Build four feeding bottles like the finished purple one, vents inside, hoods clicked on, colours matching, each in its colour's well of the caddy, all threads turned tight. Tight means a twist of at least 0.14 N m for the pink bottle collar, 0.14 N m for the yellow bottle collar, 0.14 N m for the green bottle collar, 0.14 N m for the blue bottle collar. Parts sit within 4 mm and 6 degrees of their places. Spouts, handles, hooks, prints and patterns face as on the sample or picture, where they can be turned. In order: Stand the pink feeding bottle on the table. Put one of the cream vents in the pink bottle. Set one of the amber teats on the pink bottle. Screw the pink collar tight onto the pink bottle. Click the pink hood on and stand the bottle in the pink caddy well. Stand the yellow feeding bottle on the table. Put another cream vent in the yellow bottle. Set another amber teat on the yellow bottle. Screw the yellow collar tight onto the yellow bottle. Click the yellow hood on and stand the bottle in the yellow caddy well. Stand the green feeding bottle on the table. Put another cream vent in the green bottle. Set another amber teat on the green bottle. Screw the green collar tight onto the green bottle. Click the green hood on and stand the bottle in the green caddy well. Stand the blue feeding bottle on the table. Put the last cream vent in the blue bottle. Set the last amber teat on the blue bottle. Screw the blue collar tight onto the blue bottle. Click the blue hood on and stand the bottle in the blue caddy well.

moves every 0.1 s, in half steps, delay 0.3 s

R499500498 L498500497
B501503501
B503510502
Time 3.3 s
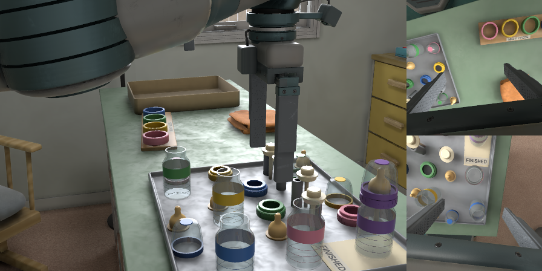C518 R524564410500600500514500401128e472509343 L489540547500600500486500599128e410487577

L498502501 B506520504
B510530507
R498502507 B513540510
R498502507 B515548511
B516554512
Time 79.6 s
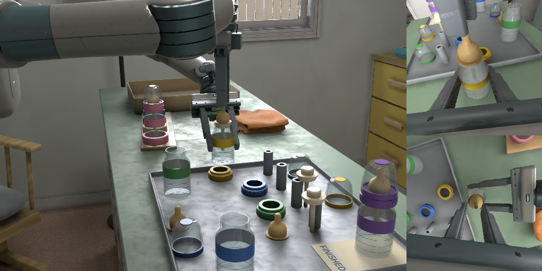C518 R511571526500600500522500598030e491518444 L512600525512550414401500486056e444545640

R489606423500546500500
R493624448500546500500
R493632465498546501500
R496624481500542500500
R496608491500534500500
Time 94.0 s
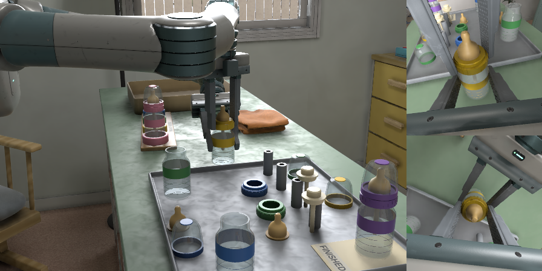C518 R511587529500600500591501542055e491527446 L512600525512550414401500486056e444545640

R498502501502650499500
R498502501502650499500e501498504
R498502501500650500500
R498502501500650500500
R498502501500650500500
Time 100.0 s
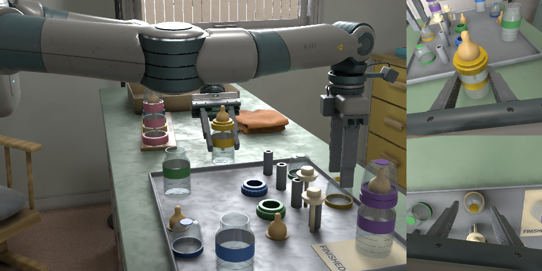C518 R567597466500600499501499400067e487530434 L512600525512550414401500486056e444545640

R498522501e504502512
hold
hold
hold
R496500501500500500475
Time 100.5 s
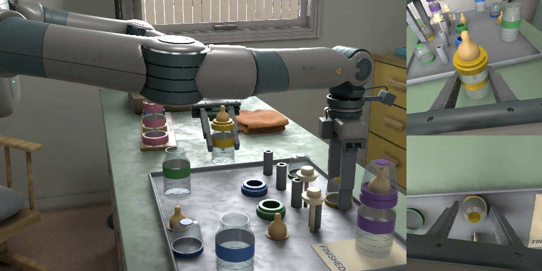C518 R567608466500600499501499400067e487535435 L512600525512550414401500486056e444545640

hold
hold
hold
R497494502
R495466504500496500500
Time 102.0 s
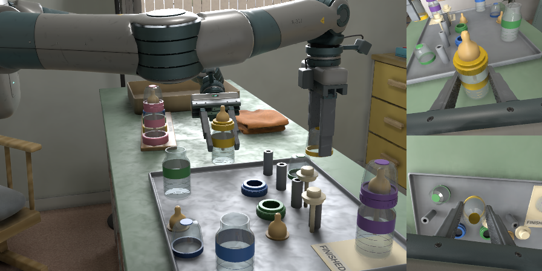C518 R557583477501600500514499401049e486524429 L512600525512550414401500486056e444545640

R396472611500482503500
R397474613500482503500
R397476613501482502500
R397476613501482502500
R398478610501482502500
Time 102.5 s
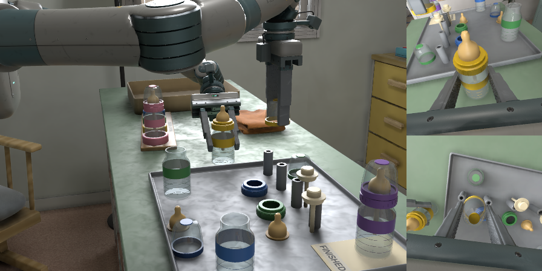C518 R538574498501600500526500403049e487521431 L512600525512550414401500486056e444545640

R401490605500482500500
R413508593500482500500
R437540565500484500500e512510546
R465566537501486502500
R485562514
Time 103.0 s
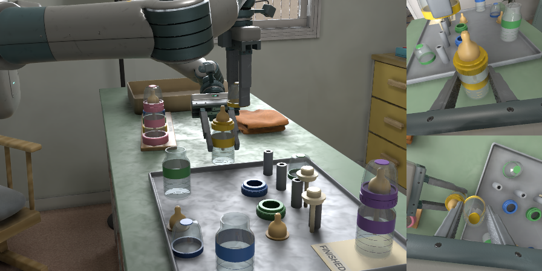C518 R518569520501600500538500407049e490519441 L512600525512550414401500486056e444545640

hold
hold
R496504501
hold
hold
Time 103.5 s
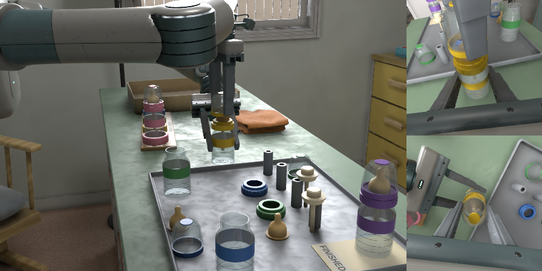C518 R511578529500600500545500411051e492523447 L512600525512550414401500486056e444545640

R500508500
R500516500
R500518500
R498516501
R498512501
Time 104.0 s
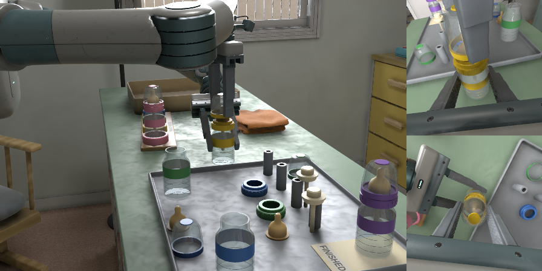C518 R511579529500600500546500411053e492523446 L512600525512550414401500486056e444545640

R497510500
R497508500
hold
hold
R497500500
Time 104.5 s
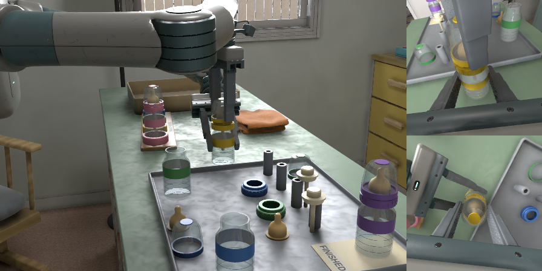C518 R511581529500600500546500411054e492525446 L512600525512550414401500486056e444545640

R497494500
hold
R498498501
R498504501
R498510501
hold
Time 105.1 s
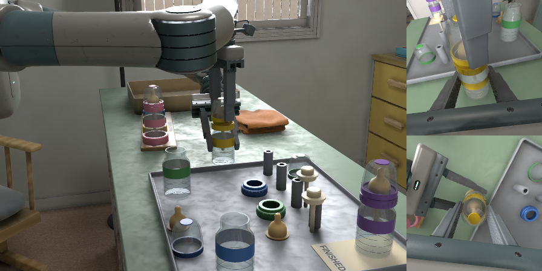C518 R511581529500600500546500411054e492525446 L512600525512550414401500486056e444545640

hold
hold
hold
hold
R497502500
hold
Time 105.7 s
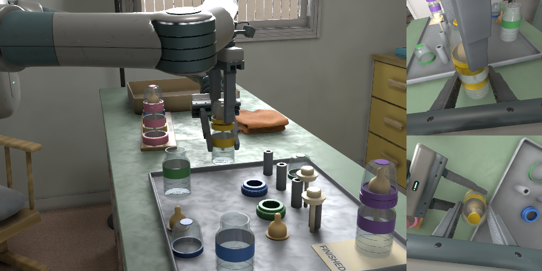C518 R511582529500600500546500411054e492525446 L512600525512550414401500486056e444545640

hold
R497524500
R497540500
R497542500
R496538501
R497524500
R497510500
R497500500
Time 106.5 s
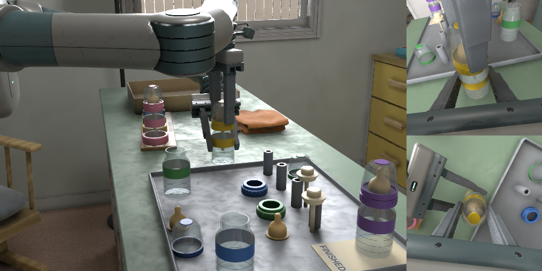C518 R511583529501600500546500411054e492526446 L512600525512550414401500486056e445545640

R496494501
R496492501
hold
hold
hold
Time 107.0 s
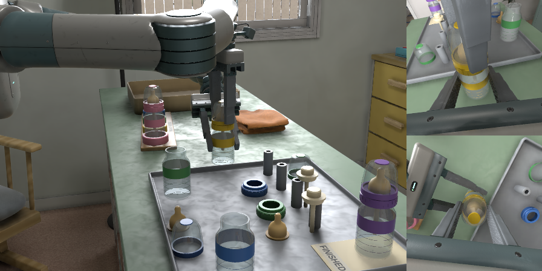C518 R511583529501600500546500411054e492526446 L512600525512550414401500486055e444545640

hold
hold
R497496500498500501512
hold
hold
hold
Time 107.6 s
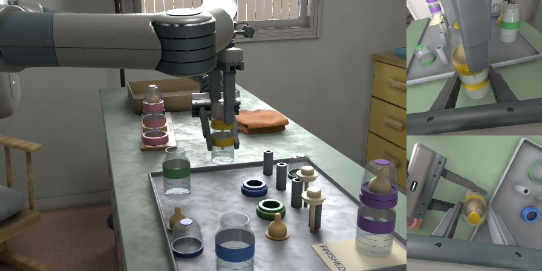C518 R511582529501600500546500411054e492526446 L511599525512550414401500486055e444545640

R498486501501496502500
R498454501501492502500
R493424490500486500500
R482404473500480500500
R469420446500476500496e485450451
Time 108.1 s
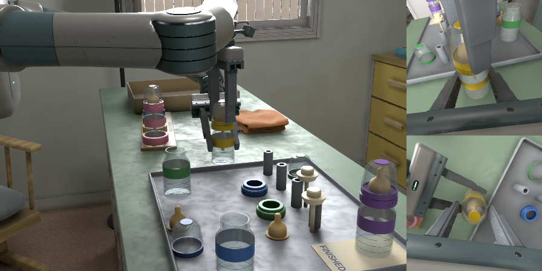C518 R511581529500600499546499411066e492525447 L512600525512550414401500486055e444545640

R455458417500474500500e477474422
R444500392500474500500e466500395 L497484502
R438528381500474500500e456516383 L495458506
R436538378500472500500 L486434525
R434542379498472501500 L472428556
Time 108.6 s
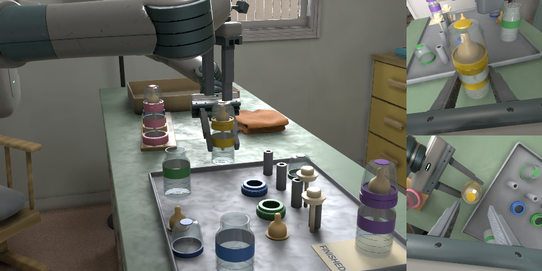C518 R507567522500600500557500418062e490517440 L512600525512550414401500486055e444545640

R433542378498472501500 L456440588
R432542381498474501500 L446460608e434470592
R437544387498476501500 L439480619e426488591
R445546401498478501500 L439492621e419496589
R459538426498484501500 L438498624e414502585
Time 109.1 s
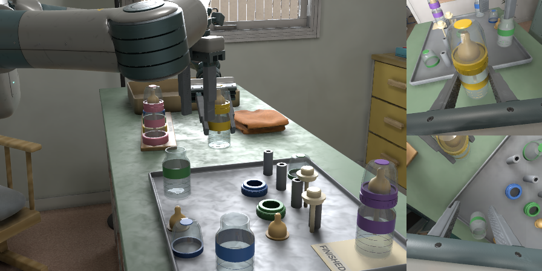C518 R495573498501600500572500430062e479522416 L509589531512550415401500486055e441537648

R475526456498490501500 L438502624e411500582
L437502625e408500577
L437500625e404500572
L429500619e401500568
L420504610e400494563
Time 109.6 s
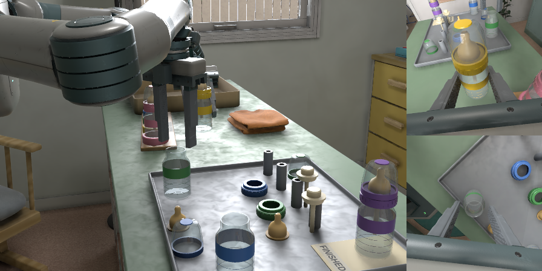C518 R485581480500600500581500441062e465525398 L497587555512550414401500486055e424536666

L403508591
L388510564
L382512536
L390512513
R497502500 L414512499
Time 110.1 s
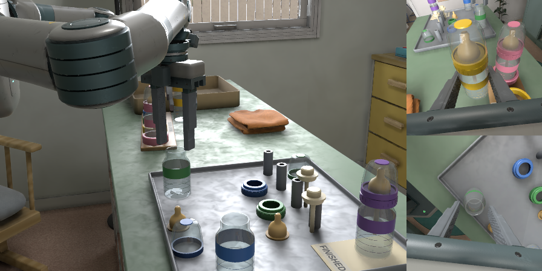C518 R485581479500600500581500441062e465526397 L483587579513550414401500486055e404536680

hold
L476504495
hold
hold
hold
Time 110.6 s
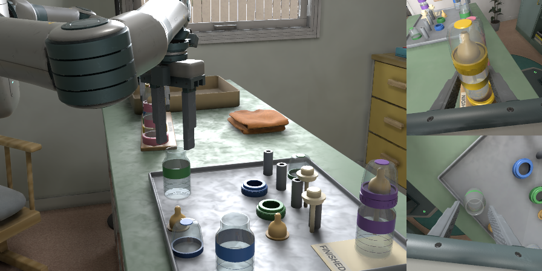C518 R485581479500600500581500441062e465526397 L464589583512550414401500486055e387536687

R499508498 L496510498
R499518498 L496522498
R499526498 L495534496
R499526498 L498540497e505514496
R499520498 L499536498e509508496
R499514498 L497528500
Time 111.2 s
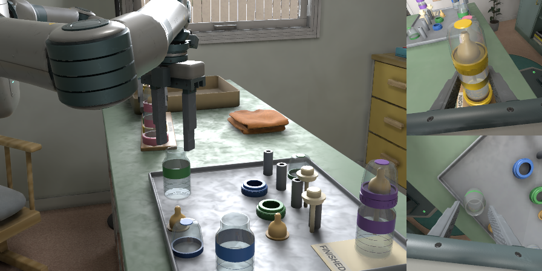C518 R485582479500600500581500441062e465526397 L463590583512550414401500486055e387536688

R497510500 L497520500
hold
R497504500
hold
R499502498500500500477 L497504500500500500521
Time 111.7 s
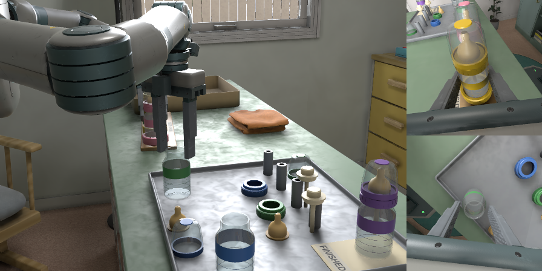C518 R485586479500600500581500441062e464528397 L463596582512550414401500486055e388539687

R500502500
hold
L500500500
L500500500
hold
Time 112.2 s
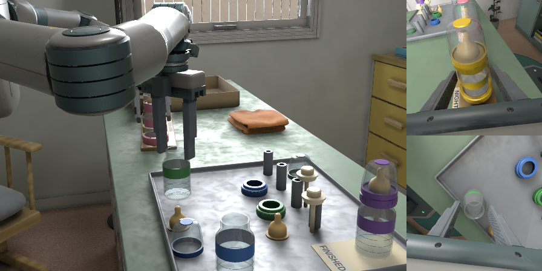C518 R485586479500600500581500441062e464528397 L462597582512550414401500486076e388539687

R501488504500498500500 L496498518
R506462515500494500500 L492492549
R519438538500488500500 L491484584
R529426566500484500500 L497478612
R543428590500480500500 L525478606
R551438604500478500500 L568484577e530490493
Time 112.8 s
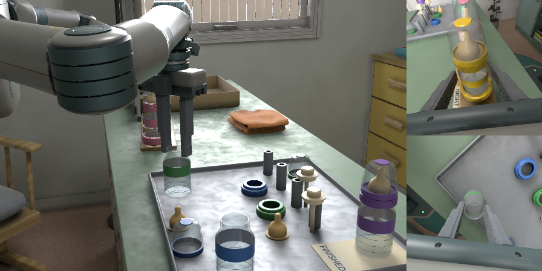C518 R485585479500600500582500442042e465527398 L462597585512550414401500486076e386539687

R556448611500478500500 L603492527e584500475
R558456614500478497500 L622498478e617506459
R560460615502478499500e558454617 L620502440e627510449
R558462617502478499500e548442617 L608504411e622510443
R557470615502478499500e542448616 L592506390e615510440
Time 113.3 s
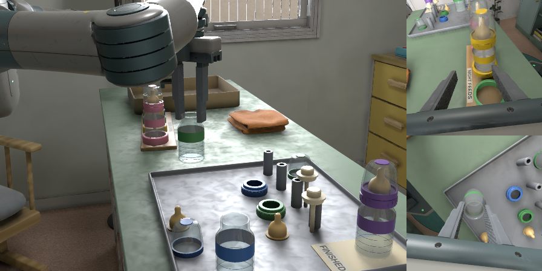C518 R493572494499600499588500452042e478522415 L468593602512550414401500486076e385538688

R556488613500478497500 L577508377e609506438
R548526597500480497500 L566510368e602508436
R535570569500480497500 L560510364e597506432
R519604538502480499500 L556512362e593510427
R509616516502480499500 L554510362e595504420
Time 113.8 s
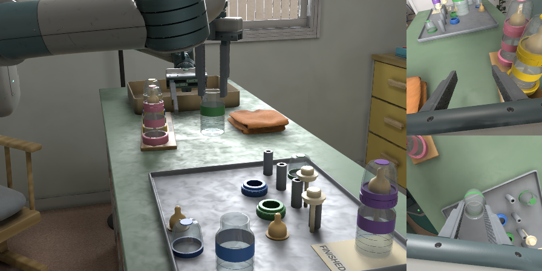C518 R506564519499600499595501467042e489514438 L491594586511550414401500487076e408540677

R502606503502482499500 L552510360e592504416
R500582500 L551510361e588504411
R499554498502492499500 L545512361499500498500e584506406
R497530500 L537516359
L529518366
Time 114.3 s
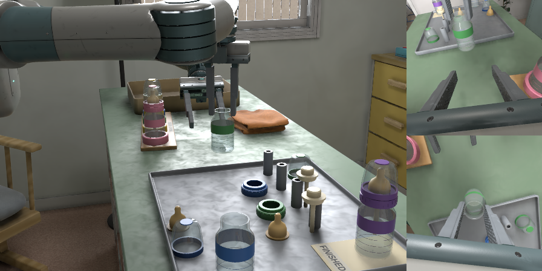C518 R511581528500600499598500481042e492522446 L503596559511550414401500487076e427542663

L521518382
L513514410
L507508447
L502504476
hold
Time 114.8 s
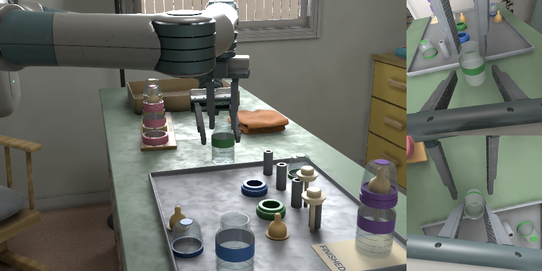C518 R511588528500600500599500484042e491526446 L511599531511549414401500487076e442544644

hold
hold
R497502500500500500520 L497500500500500500474
hold
hold
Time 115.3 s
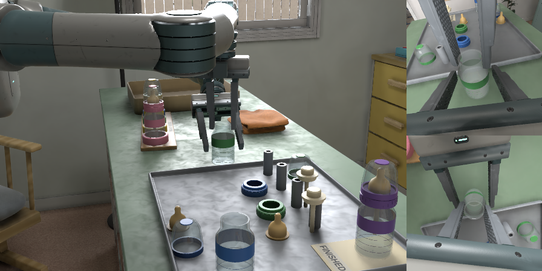C518 R511588528500600500599500484042e491526446 L512600525512549414401500487076e444545640

hold
R501486494500498500500
R508460484500494500500
R521442462500488500500
R539440433500482500500
R553454405500480500480
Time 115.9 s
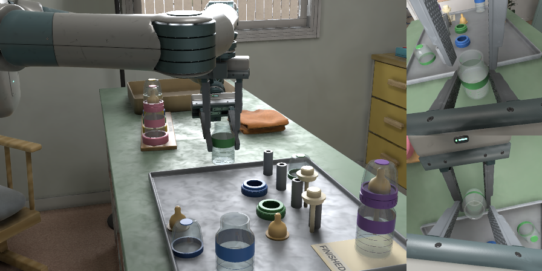C518 R511588528500600500599500484062e491526446 L512600525512550414401500487057e444545640

R562474390500478500500
R566492382500478500500e475488431
R568504381500476500500
R570510380499476498500
R570514380499476498500
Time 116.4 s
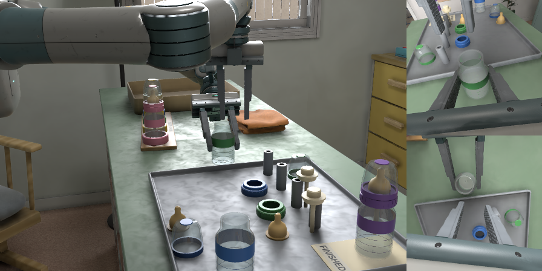C518 R519578515500600500600500495042e488522436 L512600525512549414401500487057e444545640

R568518381499476498500
R568520381499478498500
R569520383499478498500
R569520383499478498500e487504472
R566522388499478498500e490502480
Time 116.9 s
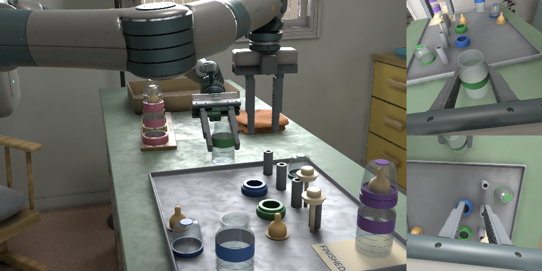C518 R533580491500600500599500512042e483522422 L512600525512550414401500487057e444545640

R556524402499480498500e493500488
R542522426499484498500
R522514456
R508508481
hold
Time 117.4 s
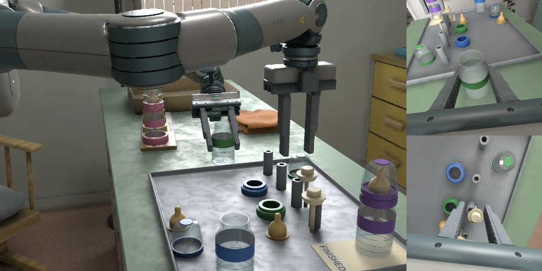C518 R547584468500600500596500527042e479524416 L512600525512550414401500487057e444545640

hold
hold
R498516501
R497530500
R497532500
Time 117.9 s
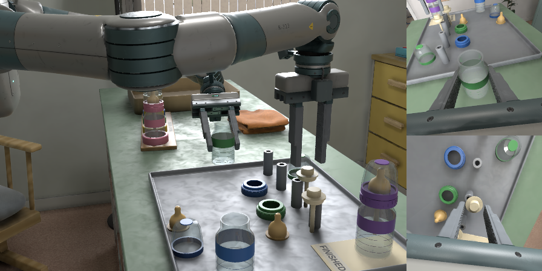C518 R550586462500600500595500531042e478524415 L512600525512550414401500487057e444545640

R497524500
hold
hold
hold
R498500501500500500479
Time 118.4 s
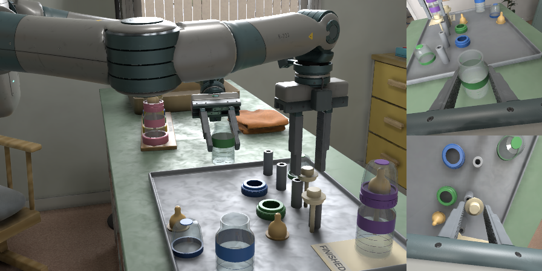C518 R550590462500600500595500531042e478526415 L512600525512550414401500487057e444545640

hold
hold
hold
R497494502
R497466502500496500500
R497430502500492500500
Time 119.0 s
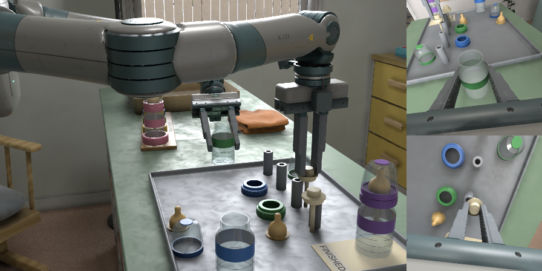C518 R550591462500600500595500531023e478527415 L512600525512550414401500487057e444545640

R497392502500486500500
R495370506500484500500
R480378527500482500500e511440522
R464402555500480500500e510448523
R445438587500480500500
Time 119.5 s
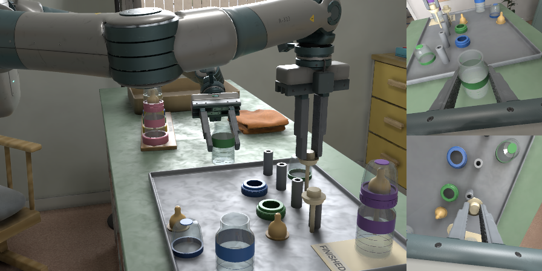C518 R550580462500600500594500535023e479523415 L512600525512550414401500487057e444545640

R432468609498480501500
R426488624498480501500
R420496630500480500500
R419498631500480500500e527490555
R418498630500480500500
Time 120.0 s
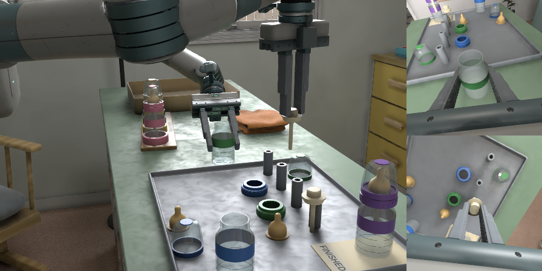C518 R542564476500600500588500547023e480515418 L512600525512550414401500487057e444545640

R418496630501480502500
R419498631501480502500
R419498631501480502500
R422500629500480500500e529490588
R426504618500482500500e525488586
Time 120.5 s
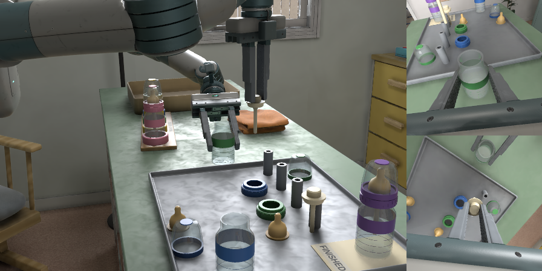C518 R527563502501600499581500559023e485514428 L512600525512550414401500487057e444545640

R438508600501484502500
R456508568501490502500
R477506535
hold
hold
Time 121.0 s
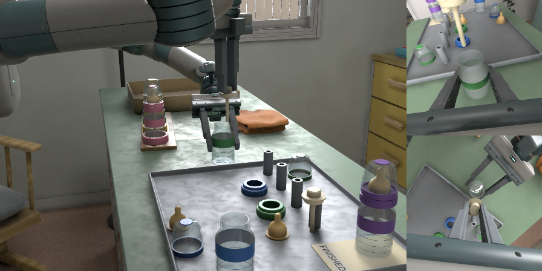C518 R513564525500600499573500569023e490513444 L512600525512549414401500487057e444545640

hold
hold
R497536500
R497570500
R497598500
R498598501
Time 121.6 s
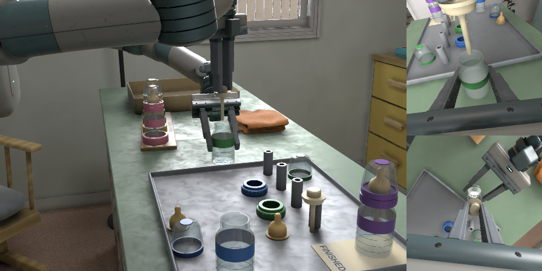C518 R511564528500600500572500570023e491513447 L512600525512550414401500487057e444545640

R497580500
R497556500
R497532500
R498518501502500499519
hold
